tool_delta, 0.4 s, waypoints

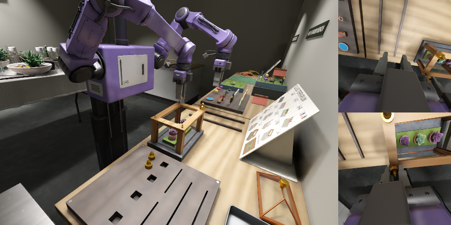R 70 239 696, 0 100 0, -46 0 -89, 24. L 272 191 797, 0 100 0, -53 0 -85, 38. Base. Camera 392, 3 43 90, 100 -7 0

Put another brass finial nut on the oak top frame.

R500500506500500500476 L500500500 B500500500
